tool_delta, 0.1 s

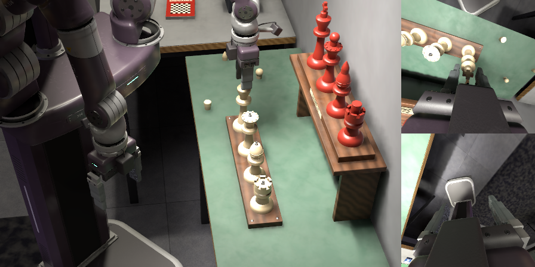R -197 961 910, 0 100 0, -64 0 -77, 94. L 95 977 1316, 0 100 0, -22 0 98, 39. Base. Camera 1163, -1 66 75, 100 2 0

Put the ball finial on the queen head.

R500500500 L499500494 B500500500
